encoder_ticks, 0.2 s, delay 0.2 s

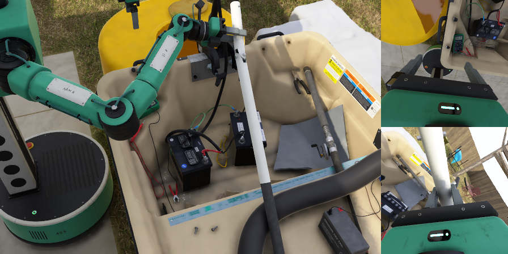R joints 87 50 -74 98 24 -62 2, 804 -325 633, 95 -15 -26, 16 -47 87, 33. L joints 108 18 -85 100 -71 97 -96, 502 -9 579, 0 0 -100, 0 -100 0, 110. Torso joints 522. Camera 290 -1376 1436, 21 65 -73, 95 -31 -1
3033,2618,1202,3162,2323,1337,2076,33,3279,2252,1077,3183,1238,3151,953,110,522

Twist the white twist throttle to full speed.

2988,2598,1177,3177,2036,1290,2229,0,3281,2251,1079,3182,1240,3153,953,110,520
